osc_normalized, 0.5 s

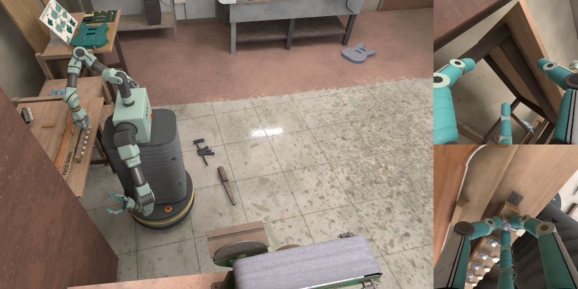R 382 -98 898, 0 0 -100, -100 -1 0, 17, tips 0 -16 146, 14 8 146, -15 8 147. L 225 321 629, 82 -1 57, -57 -6 82, 104, tips 0 60 146, 52 -30 147, -52 -30 147. Base. Camera -398 1419 2339, -4 -66 -75, -100 9 -3

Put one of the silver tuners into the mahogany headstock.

[0.016, -0.026, 0.270, 0.000, 0.001, 0.020, 0.99, 0.000, 0.000, 0.000, 0.000, 0.000, 0.000, 0.000, 0.000, 0.000, 0.000, 0.000, 0.000, 0.000, 0.000, 0.000, -0.47, 0.000, 0.000, 0.000, 0.000, 0.000, 0.000, 0.000, 0.000, 0.000, 0.000, 0.000, 0.000]
